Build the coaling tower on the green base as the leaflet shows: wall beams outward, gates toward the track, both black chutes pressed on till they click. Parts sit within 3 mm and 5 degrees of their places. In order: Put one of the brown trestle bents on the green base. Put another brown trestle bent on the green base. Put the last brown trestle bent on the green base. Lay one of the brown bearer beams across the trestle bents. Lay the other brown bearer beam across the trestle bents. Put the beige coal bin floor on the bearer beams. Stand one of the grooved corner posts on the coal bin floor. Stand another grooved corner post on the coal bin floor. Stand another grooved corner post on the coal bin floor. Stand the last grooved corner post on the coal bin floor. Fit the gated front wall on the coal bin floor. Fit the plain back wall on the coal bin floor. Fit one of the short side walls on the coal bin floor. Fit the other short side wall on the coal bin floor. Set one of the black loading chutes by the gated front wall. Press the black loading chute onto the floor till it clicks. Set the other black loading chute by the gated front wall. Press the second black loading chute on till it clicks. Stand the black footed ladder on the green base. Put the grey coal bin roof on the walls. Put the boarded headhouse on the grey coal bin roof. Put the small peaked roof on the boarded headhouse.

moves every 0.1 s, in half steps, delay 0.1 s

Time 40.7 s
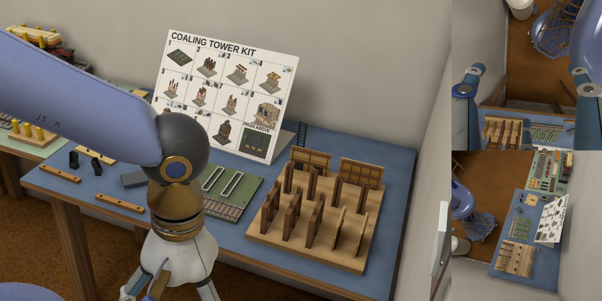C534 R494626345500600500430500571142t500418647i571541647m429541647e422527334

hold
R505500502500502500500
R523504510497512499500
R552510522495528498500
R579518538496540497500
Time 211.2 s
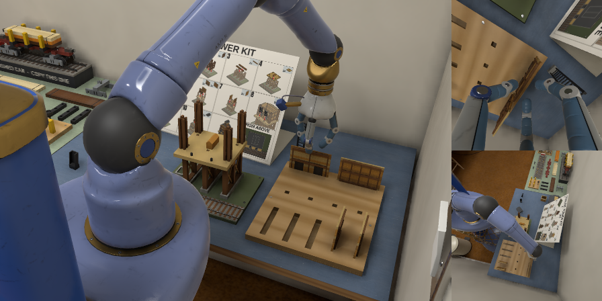C534 R563660495500600500541500591034t500475647i521512647m478513647e515548450

R500516500
hold
hold
Rt500503500i497498500m503498500
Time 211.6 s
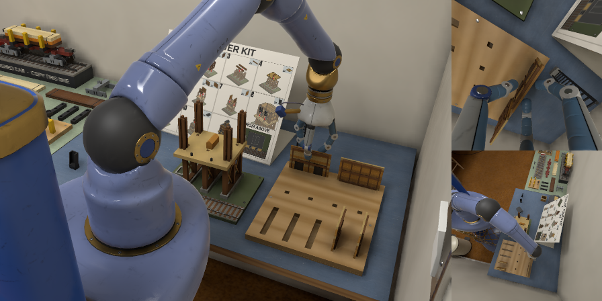C534 R563663495500600500541500591034t500475647i521512647m478513647e516550451

Rt500505500i495497500m505497500
hold
Rt500505500i495497500m505497500
Rt500505500i495497500m505497500
Rt500505500i495497500m505497500
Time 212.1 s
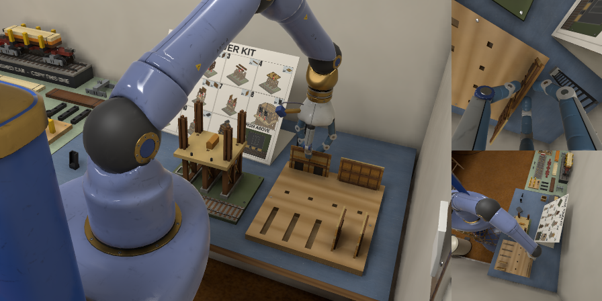C534 R563663495500600500541500591023t500480647i516510647m483510647e516550451

Rt500505500i495497499m505497499
Rt500505500i495497499m505497499
Rt500501500i495497500m505497500
Rt500499500i500499500
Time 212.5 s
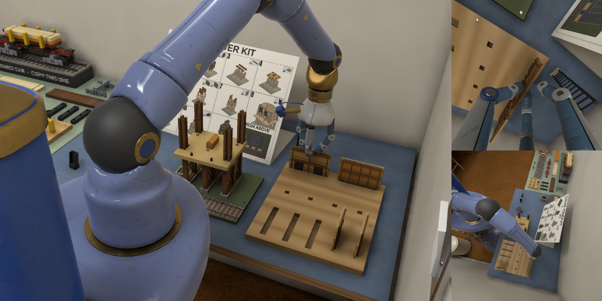C534 R563663495500600500541500591012t500485647i511507647m488507647e516550451

Rm505497499
Ri501500499m506496499
Rm506496499
Rt500504498i496497498m504497497
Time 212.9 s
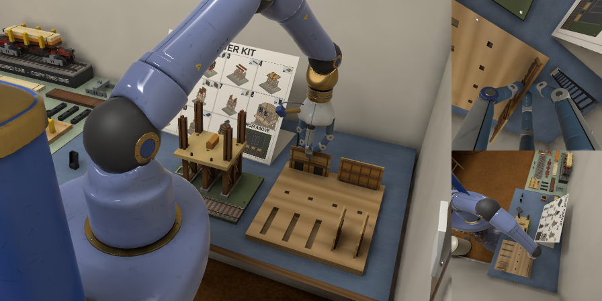C534 R563663495500600500541500591010t500484647i511506647m492506647e516550451

Rt500508497i491495496m507495495
Rt500508496i491494495m507494494
R500498500i493495496
R500486500t500507497e490492503
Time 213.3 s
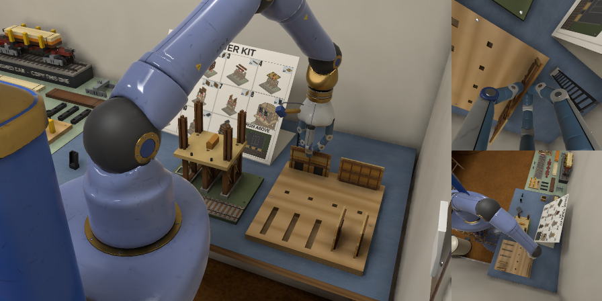C534 R563664495500600500541500591005t500485647i508505646m494505646e516550451

R500472500
R499472498
R499480498
R500490500
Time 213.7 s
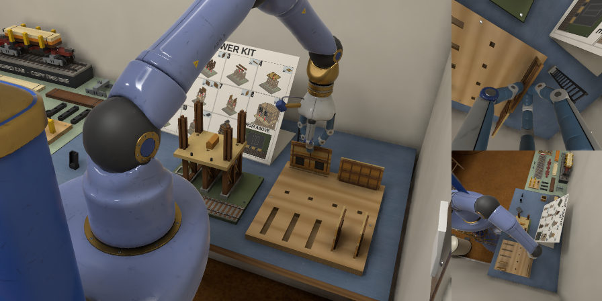C534 R563659495500600500541500591005t500485647i508505646m495505646e515548451

hold
hold
R493482504
R481462507
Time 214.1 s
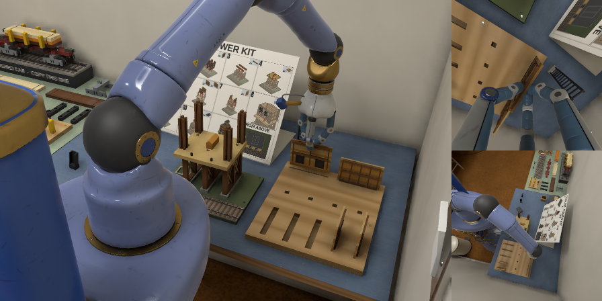C534 R563658495500600500541500591005t500485647i508505646m495505646e514547451

R463438511
R448416513m505494496
R435402514
R426396509498500501500
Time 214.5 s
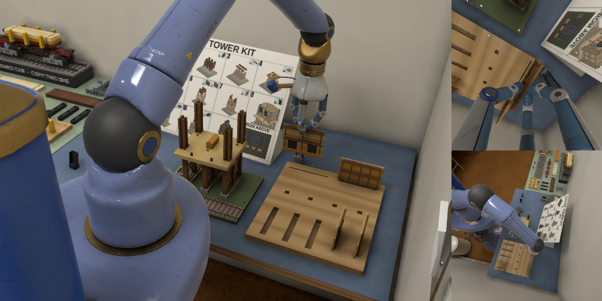C534 R556645498500600501541499591005t500485647i508505646m494505646e507538448

R419396504
R414400500m507495496
R409408491497500506500
R404414480496498509500
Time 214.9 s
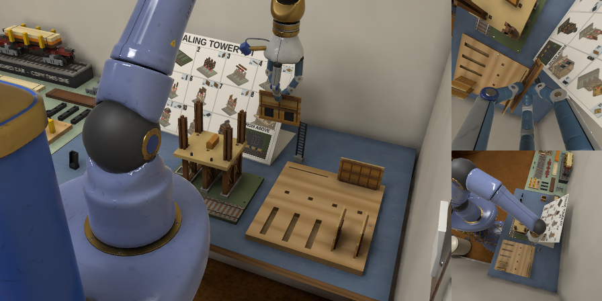C534 R538623499501600501541499591005t500485647i507505645m494505646e494524441

R397428468496498509500
R395442454494500510500
R399466440494500510500
R406488432496500509500
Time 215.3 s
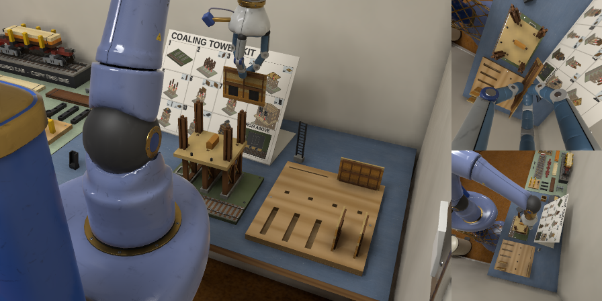C534 R516607493495600498541504591005t500485647i507505645m495505646e483513428

R425506435
R448516448
R472516467
R486512482
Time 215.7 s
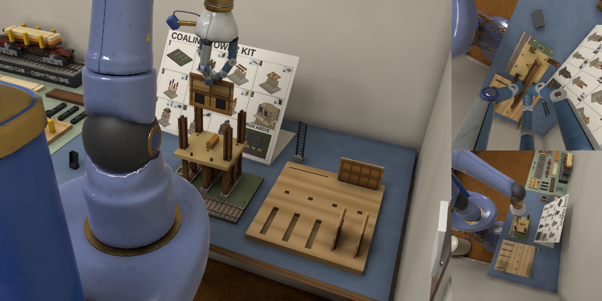C534 R499607480492600497541506591005t500485647i507505645m495505646e476508415

R494506492
hold
hold
hold
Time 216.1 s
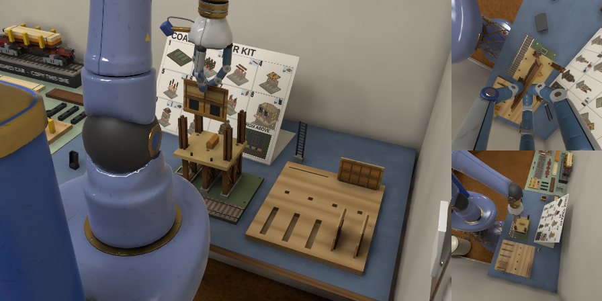C534 R497609478491600497541507591005t500485647i507505645m495505646e475507413

hold
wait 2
R500502500i493496497m506494496
R500506500
R500510500
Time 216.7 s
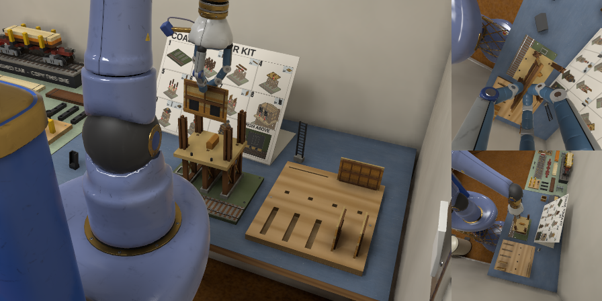C534 R497609478491600497541507591005t500485647i507505646m494505646e476507414

R500512500499502498500
R500510500
R500508500
R500506500
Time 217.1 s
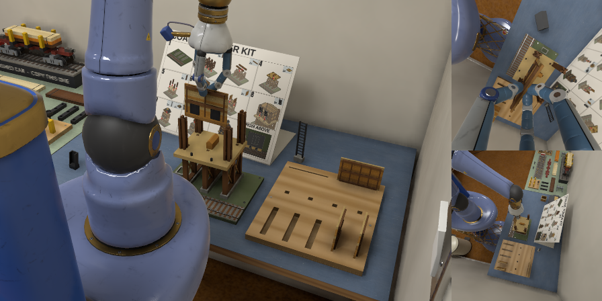C534 R497612478492600496541507591005t500485647i507505646m494505646e476508415

R500506500
R500504500
R502504499
R504504498
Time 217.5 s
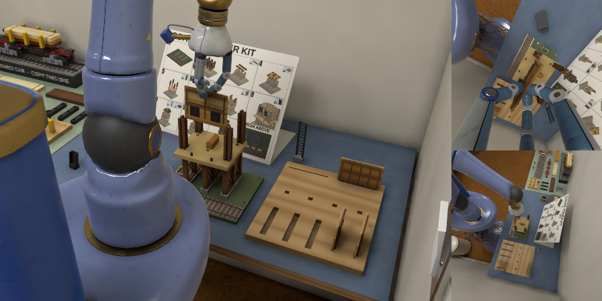C534 R497613478492600496541507591005t500485647i507505646m494505646e476508416

R502504499
R500504500
R500504500
R500504500
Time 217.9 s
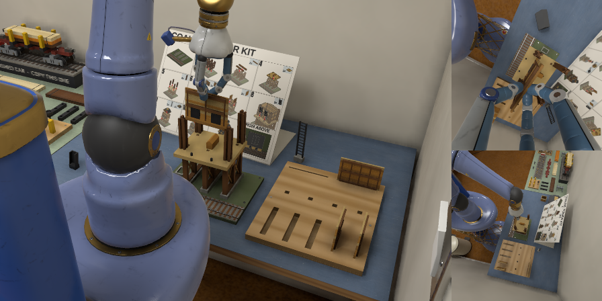C534 R498614478492600496541507591005t500485647i507505646m494505646e476508416

hold
hold
R500500500
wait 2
R498506501
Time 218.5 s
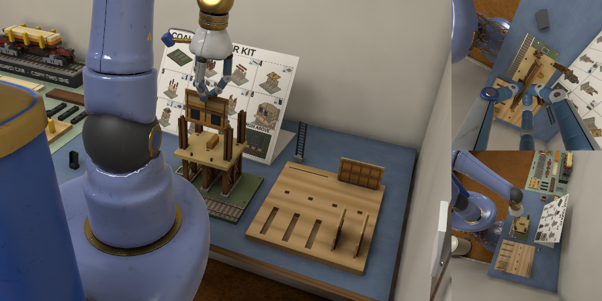C534 R498615478492600496541507591005t500485647i507505646m494505646e476508417

R496512502499498498500
R495516503498498496500
R494518501500498496500
R496522500
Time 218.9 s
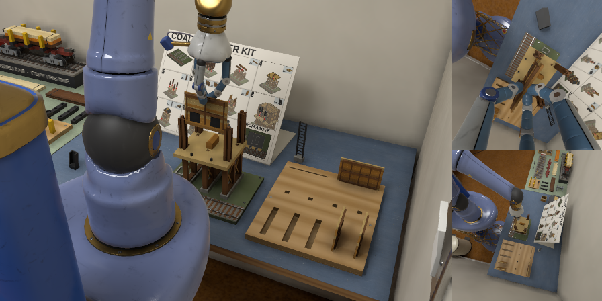C534 R497617478493600495541507591005t500485647i507505646m494505646e476509418

R498526501
R500532500
R500536500
R500536500
